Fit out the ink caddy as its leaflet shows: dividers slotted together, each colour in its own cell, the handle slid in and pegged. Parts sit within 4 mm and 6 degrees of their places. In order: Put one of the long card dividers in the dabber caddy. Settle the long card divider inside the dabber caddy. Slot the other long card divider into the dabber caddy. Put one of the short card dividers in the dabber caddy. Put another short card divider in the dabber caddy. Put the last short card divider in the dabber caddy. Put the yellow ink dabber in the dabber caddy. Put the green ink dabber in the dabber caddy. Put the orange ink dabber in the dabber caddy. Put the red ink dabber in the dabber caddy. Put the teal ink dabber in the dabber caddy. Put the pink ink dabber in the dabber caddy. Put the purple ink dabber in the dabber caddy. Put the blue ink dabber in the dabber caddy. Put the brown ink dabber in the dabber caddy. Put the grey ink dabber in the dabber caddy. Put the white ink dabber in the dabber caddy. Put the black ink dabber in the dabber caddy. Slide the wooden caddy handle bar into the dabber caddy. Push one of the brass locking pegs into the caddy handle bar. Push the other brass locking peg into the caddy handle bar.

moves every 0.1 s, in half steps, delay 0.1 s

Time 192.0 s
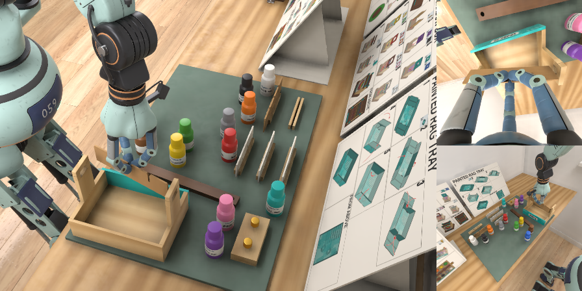C545 R462671403493599490543494410002t500490646i507502645m492506646e426545451

R499542501
R499520501
Rt500503499i497500499m504497498
hold
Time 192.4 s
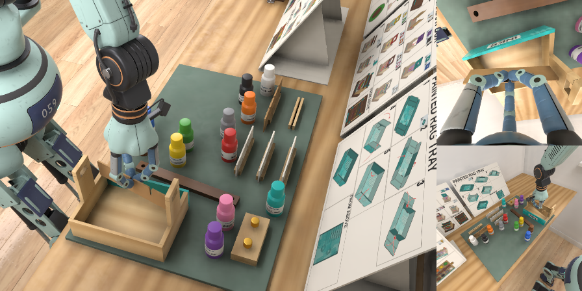C545 R462677403493599490543494410002t500490646i507502645m492506646e428547449

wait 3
Rt500502499i497500499m503497498
hold
hold
R500510500
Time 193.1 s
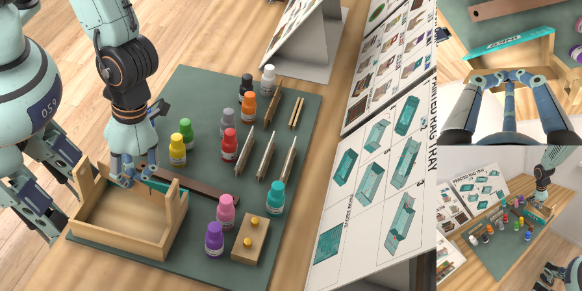C545 R462677403493599490543494410003t500490646i507502645m491506647e428547449

R500522500499500501500
R501540499
R501550499500498500500
R500544500500488500500
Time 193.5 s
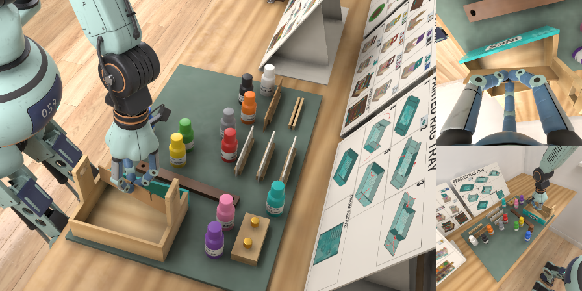C545 R462683403492599489543494410003t500490646i507502645m491506647e432552445

R497530500500476500500
R497520500499468499500
R499512501499470499500
R499510501500482500500
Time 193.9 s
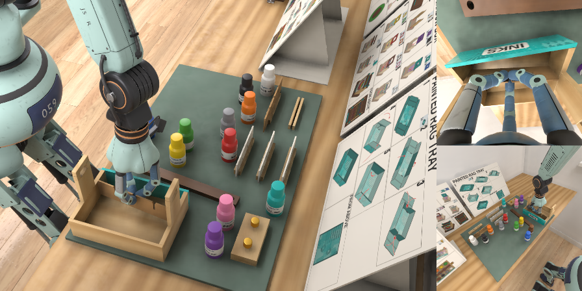C545 R462689403494599488556493418003t500490646i507502645m491506647e434554444

R499510501
hold
hold
hold
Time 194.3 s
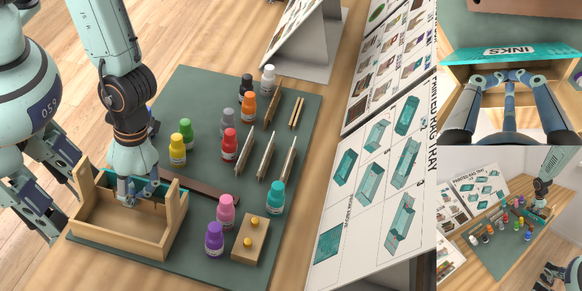C545 R462691403495599488563493422003t500490646i507502645m491506646e434554443

hold
R500502500
R499502499504500499500
R500502497509500497500
R500502497509500497500i497500498m504497498
R500502497506500497500t500503498i496499498
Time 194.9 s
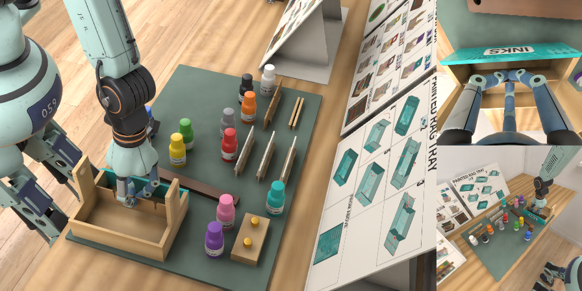C545 R462691403496600491563495422002t500490646i507502645m491506646e434555442

Rt500504498m505496497
R500500500501498499500i495499498
Rt500504498m506496497
Ri496499498m505496498
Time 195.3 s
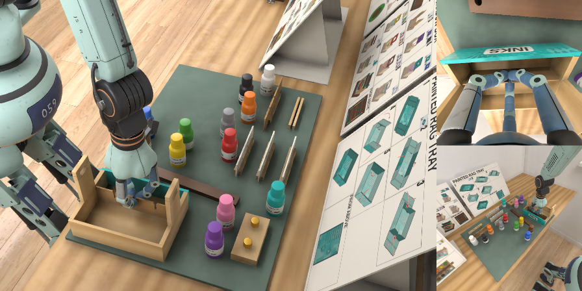C545 R462691403498600494563497423002t500491646i507502645m492506646e433555442

Rt500503499i497500499m504497498
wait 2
Rt500501499i498500499m502498499
Rt500500499i499500500m501500500
Rt500498500i502501500m498501500
Rt500497500i503502500m497502500
hold
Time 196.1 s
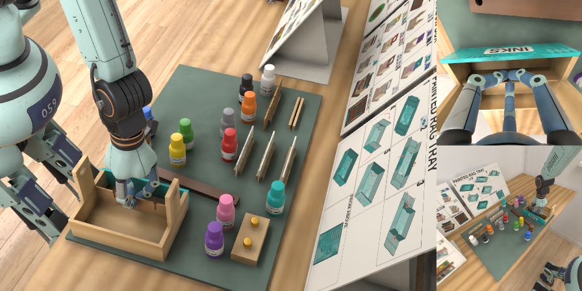C545 R462691403498600494563496423006t500489646i508502645m490507647e433555441

hold
Rt500499500i502502501m499500500
Rt500499500i502503501m499500500
Ri502503501
Rt500499501
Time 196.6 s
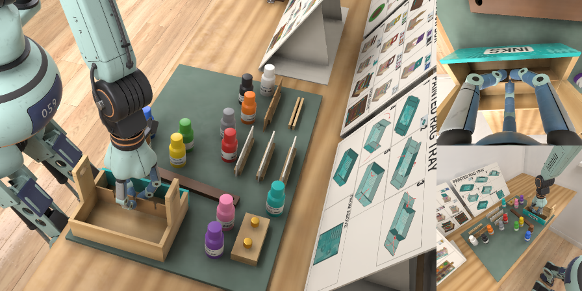C545 R462691403498600494563496423011t500487646i511505646m488508647e433555441

Rm499499500
hold
Ri501501500
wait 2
Rt500495500i504503501m496503500
hold
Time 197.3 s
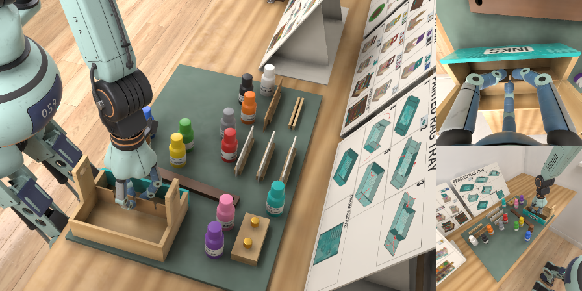C545 R462691403498600494563496423014t500485647i513508646m487507647e433555441

Ri503502500
hold
hold
hold
R500492500
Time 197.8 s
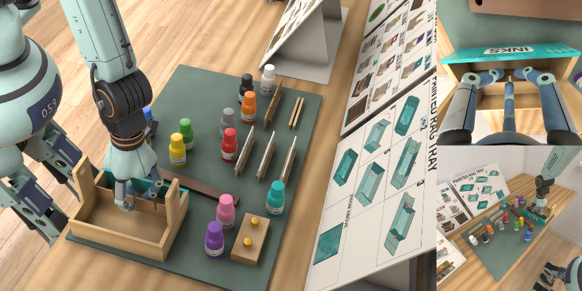C545 R462691403498600494563496423022t500481647i516510646m483510647e433555441

R500474500
R503448503500508500500t500503499i497498499m503498499
R507424507501522499500t500507497i493496497m507496497
R525430526501532499500t500502499i499499499m502499499
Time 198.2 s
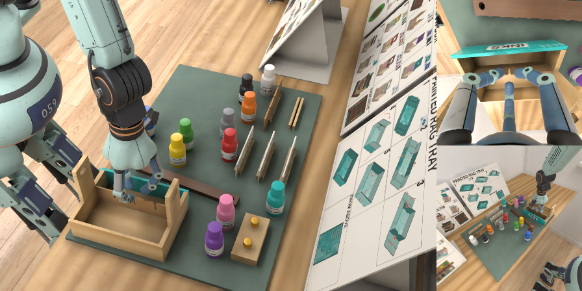C545 R463680403498600494557496418017t500484646i514508646m486508646e429549446

R553462554501538499500t500504499i496498498m505497498
R574490573501540499500t500499501i501501501m499500501
R578500580503540497500t500502499i496498499m504498499
R577500579502540496500t500497501i503501502m497502502
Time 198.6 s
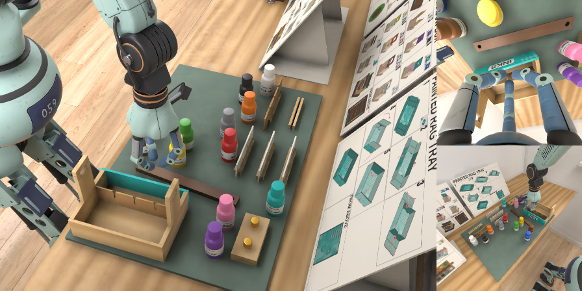C545 R477675417498600495531496405012t500486645i512507645m488507645e432547454

R577500579502540496500t500498501
R577502579503540497500
R577502579503540497500
R577500579503540497500
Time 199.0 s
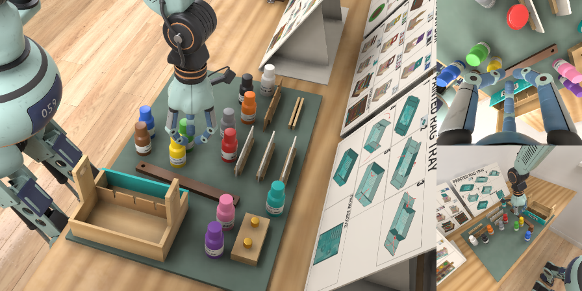C545 R493675434498600496501496400017t500484646i514508646m486508647e439550461

R577500579503540497500
R575500578503540497500
R575502578503540497500
R577500579503540497500
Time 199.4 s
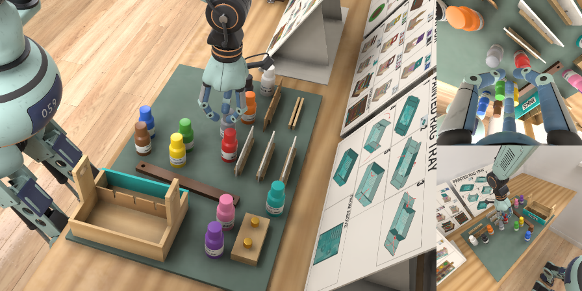C545 R510675452498600497471497404017t500484646i515508646m486509647e447556468

R577500579503540497500
R575500578503538497500
R575502578503538497500
R574506576501540499500
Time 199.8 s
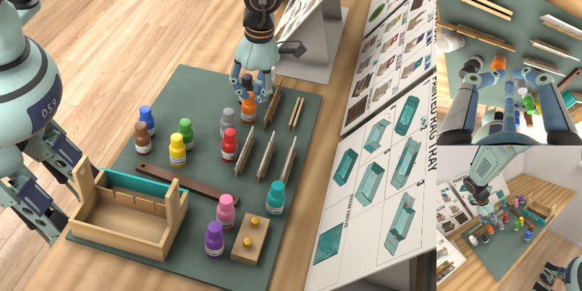C545 R525675467499600499447498415017t500484646i515508646m486509647e454562473

R571512573501542499500
R553522554501534499500
R525534526501522499500
R505530506500512497500
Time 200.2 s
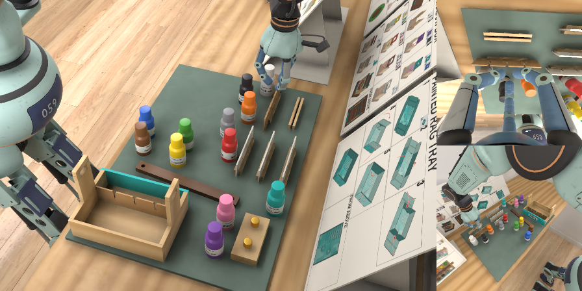C545 R538680480499600500425499433017t500484646i515508646m486509647e463575481

R500514500
R500504500501500499500
hold
hold
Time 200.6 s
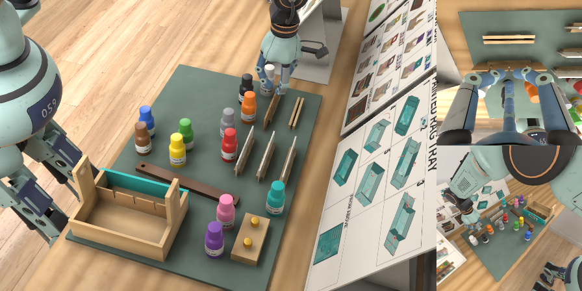C545 R538682480500600500424500435017t500484646i515508646m486509647e463576481

hold
R499510499
R499524499
R500536500500498500500
R501540501
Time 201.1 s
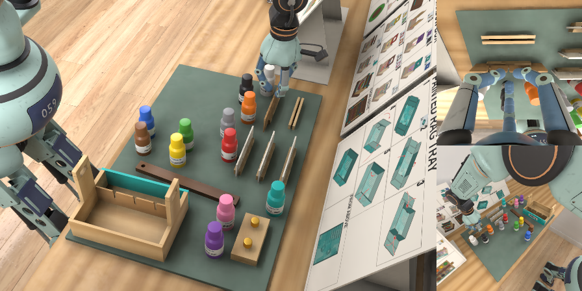C545 R538686480500600500424500435017t500484646i515508646m486509647e465578480

R499536501
R500528500
R500516500
hold
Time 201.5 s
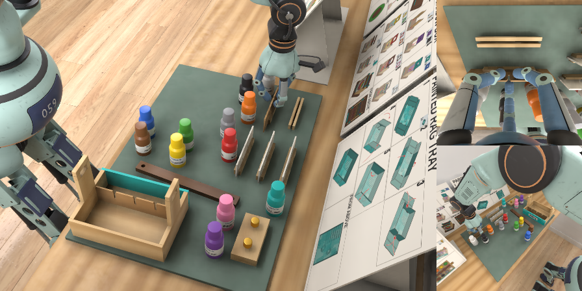C545 R538693480500600500425500434017t500484646i515508646m486509647e466582480

hold
Rt500505500i496498500m504497500
hold
Rt500505500i496498500m505497500
Rt500501500i499500500m502499500
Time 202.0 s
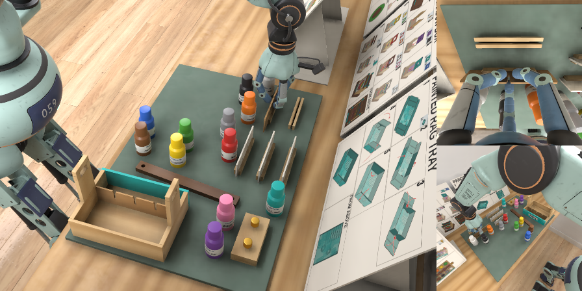C545 R538693480500600500425500434010t500488647i512507647m488506647e466582481

Rt500504498i495497497m506497497
Rt500506497i493496496m508496495
Rm507496496
Ri496498498
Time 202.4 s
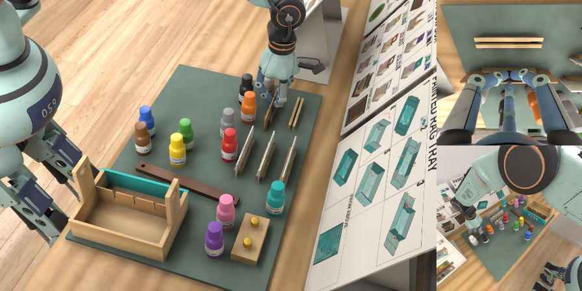C545 R538693480500600500425500434003t500491645i508504645m491506646e466582481

Rt500503499i497500499m506495497
hold
hold
R500492500
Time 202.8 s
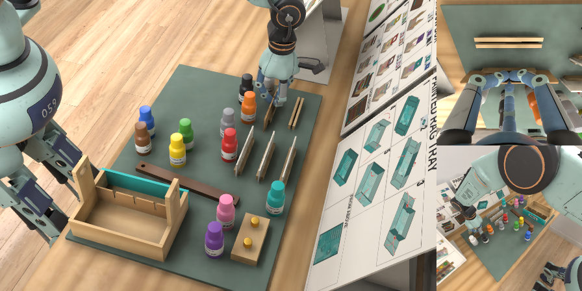C545 R538693480500600500425500434003t500491646i508504645m491506646e466582481

R500486500
R500482500
R500480500
R500470500500496500500
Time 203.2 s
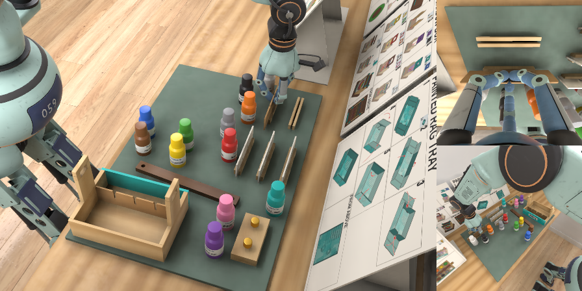C545 R538690480500600500425500434003t500491646i508504645m491506646e465580481

R500454500500492500500
R500430500500486500500i496501499m505494496
R500408500500480500500
R500398500500476500500
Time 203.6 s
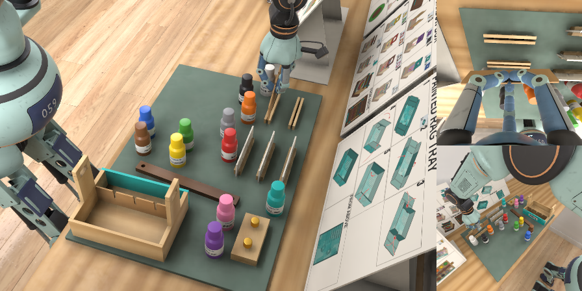C545 R538677480500600500430500428003t500491646i508504645m491505646e461572481

R496400496499476501500
R480416478499476501500
R460438455501474501500
R444466434501474501500
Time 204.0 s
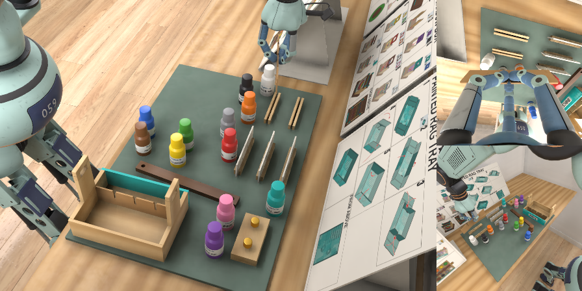C545 R535658477500600500445500416003t500491646i508504645m491505646e453561478

R435488424500474500500i497502499m506494496
R432498421499476501500
R432500421499478501500i496498498m506497496
R429500421499478501500
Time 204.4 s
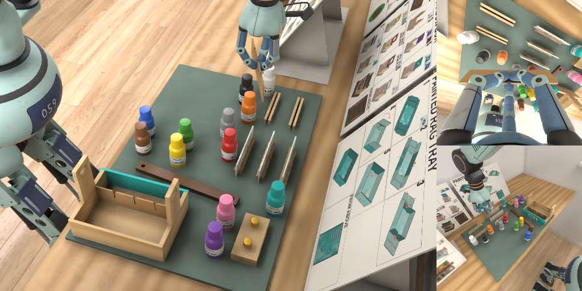C545 R521655461500600500462500408003t500491646i507504645m491505646e443551472

R428500420499476501500
R432500421499476501500
R432500421499478501500
R432500421499478501500
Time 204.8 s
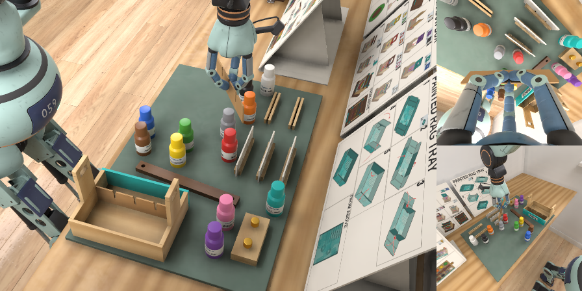C545 R505655443500600500479500402002t500491646i507503645m491505646e434545466

R431500420499476501500
R429500421499476501500
R430498423500478500500i496500498m506496497
R429500421499478501500
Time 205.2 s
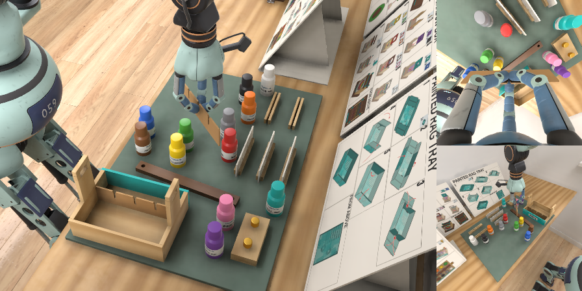C545 R490655426500600500496500400002t500491646i507503645m491505646e427542461

R431500420499476501500
R432500421499476501500
R432500421499476501500
R430500423499476501500
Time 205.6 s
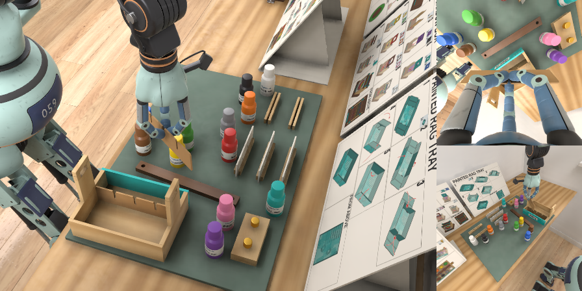C545 R475655409500600500514500401003t500491646i507503644m491505646e422541455

R430504423499476501500
R440528433499474501500
R455558449499474501500
R477582472499474501500
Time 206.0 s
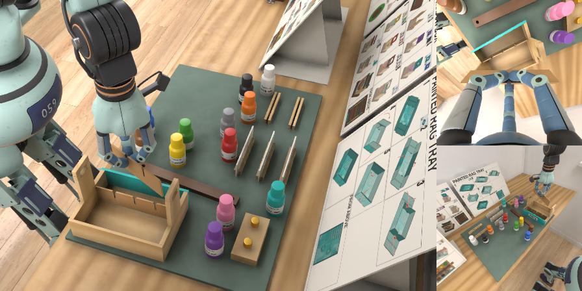C545 R461659394500600500533500406002t500491646i507503644m491505646e420543447

R493588493499478501500
R500572500499484501500
R501546501497490500500
R500522500
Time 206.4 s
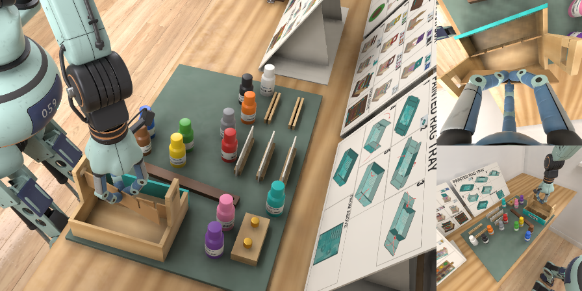C545 R459675392500600500546500411003t500491646i507503644m491505646e425550440

R500508500500498500500i496500499m505495497
hold
hold
hold
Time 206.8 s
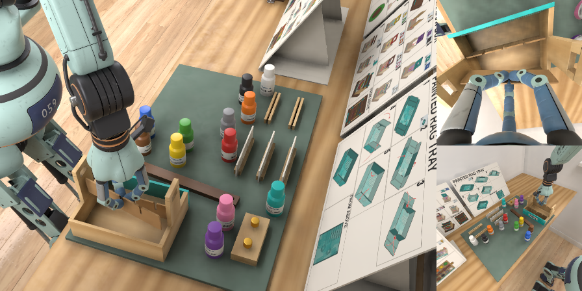C545 R459677392500600500548500412003t500491646i507503645m490505646e426551440

hold
hold
R503510503497502503500
R504522504496502504500
R501538504497502503500
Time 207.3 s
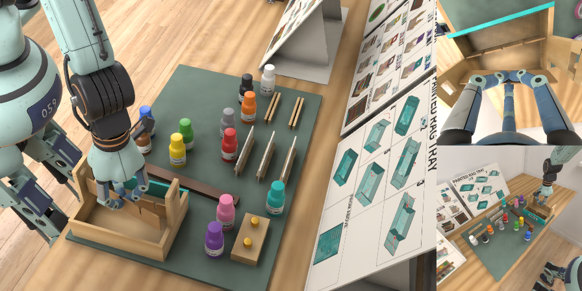C545 R460679392498600499547500412002t500491646i507503645m490505646e427552440

R499548501499500501500
R499546499500490500500
R500534500500478500500
R499524501500468500500i497499498m507497497
